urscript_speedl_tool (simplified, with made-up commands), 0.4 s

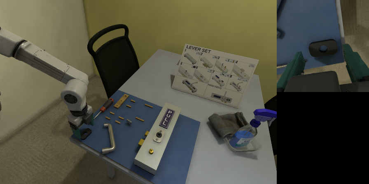R -213 605 426, 1 100 0, -50 0 -87, 73. Base. Camera 1415, 4 65 76, 100 -6 0

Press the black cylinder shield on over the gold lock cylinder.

speedl(in_tool([-0.010, 0.000, 0.034, 0.00, 0.00, 0.00]), a=5)
rq_move(58)
set_base([0.000, 0.000, 0.000])
